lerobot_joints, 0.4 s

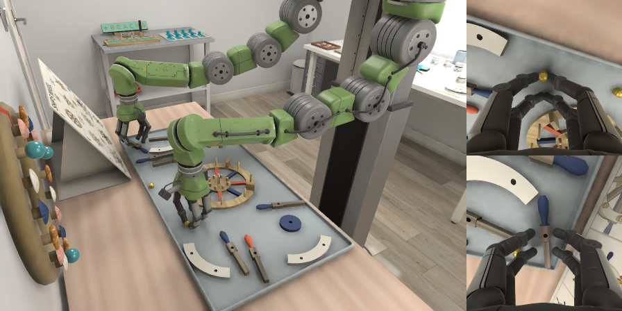R joints 14 47 14 37 138 121 110, 659 -340 30, -1 0 -100, 97 25 0, 27, tips 18 -21 147, 18 21 146, -18 21 147, -18 -21 146. L joints -8 29 41 28 139 119 -108, 637 116 22, 0 0 -100, 25 -97 0, 10, tips 18 11 147, 18 -16 147, -18 -5 146, -18 5 146. Torso joints 659. Base. Camera 881 723 630, -43 -72 -54, -87 50 3
{"right_j1.pos": 13.9, "right_j2.pos": 46.7, "right_j3.pos": 13.8, "right_j4.pos": 37.4, "right_j5.pos": 138.4, "right_j6.pos": 121.2, "right_j7.pos": 109.8, "right_grip.pos": 21, "right_thumb_x.pos": 18.4, "right_thumb_y.pos": -21.5, "right_thumb_z.pos": 146.6, "right_index_x.pos": 18.4, "right_index_y.pos": 21.5, "right_index_z.pos": 146.2, "right_middle_x.pos": -18.4, "right_middle_y.pos": 21.1, "right_middle_z.pos": 146.5, "right_ring_x.pos": -18.4, "right_ring_y.pos": -20.9, "right_ring_z.pos": 146.5, "left_j1.pos": -8.3, "left_j2.pos": 28.7, "left_j3.pos": 41.0, "left_j4.pos": 27.6, "left_j5.pos": 139.5, "left_j6.pos": 119.5, "left_j7.pos": -107.7, "left_grip.pos": 8, "left_thumb_x.pos": 18.4, "left_thumb_y.pos": 10.9, "left_thumb_z.pos": 146.6, "left_index_x.pos": 18.4, "left_index_y.pos": -15.5, "left_index_z.pos": 146.9, "left_middle_x.pos": -18.4, "left_middle_y.pos": -5.5, "left_middle_z.pos": 145.5, "left_ring_x.pos": -18.4, "left_ring_y.pos": 5.5, "left_ring_z.pos": 145.6, "t1.pos": 658.8, "forward.pos": 0.0, "left.pos": 0.0, "turn_left.pos": 0.0}

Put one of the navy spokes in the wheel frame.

{"right_j1.pos": 13.9, "right_j2.pos": 47.2, "right_j3.pos": 12.1, "right_j4.pos": 37.1, "right_j5.pos": 139.7, "right_j6.pos": 118.8, "right_j7.pos": 111.2, "right_grip.pos": 22, "right_thumb_x.pos": 18.4, "right_thumb_y.pos": -21.2, "right_thumb_z.pos": 146.7, "right_index_x.pos": 18.4, "right_index_y.pos": 21.6, "right_index_z.pos": 146.3, "right_middle_x.pos": -18.4, "right_middle_y.pos": 21.3, "right_middle_z.pos": 146.6, "right_ring_x.pos": -18.4, "right_ring_y.pos": -21.3, "right_ring_z.pos": 146.6, "left_j1.pos": -8.3, "left_j2.pos": 28.6, "left_j3.pos": 41.0, "left_j4.pos": 27.6, "left_j5.pos": 139.4, "left_j6.pos": 119.5, "left_j7.pos": -107.7, "left_grip.pos": 0, "left_thumb_x.pos": 18.4, "left_thumb_y.pos": -1.4, "left_thumb_z.pos": 141.1, "left_index_x.pos": 18.4, "left_index_y.pos": 2.9, "left_index_z.pos": 139.1, "left_middle_x.pos": -18.4, "left_middle_y.pos": 8.4, "left_middle_z.pos": 138.4, "left_ring_x.pos": -18.4, "left_ring_y.pos": -8.6, "left_ring_z.pos": 138.5, "t1.pos": 658.8, "forward.pos": -0.1, "left.pos": 0.0, "turn_left.pos": 0.0}
